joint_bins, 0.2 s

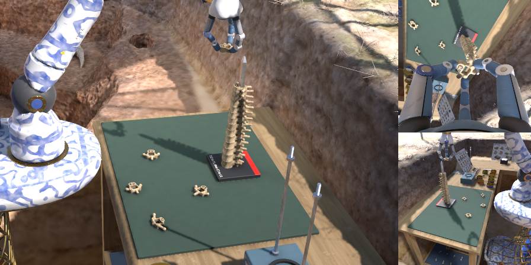R joints -6 27 3 62 -3 86 12, 587 62 416, 10 -1 -99, 99 -7 11, 38, tips 0 -25 146, 24 14 146, -24 15 146. Torso joints 575. Base. Camera 47 -1475 1110, 25 82 -52, 96 -26 6

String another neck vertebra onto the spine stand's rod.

132 148 129 89 128 146 112 43 128 128 128 128 128 128 128 128 128 128 128 128 128
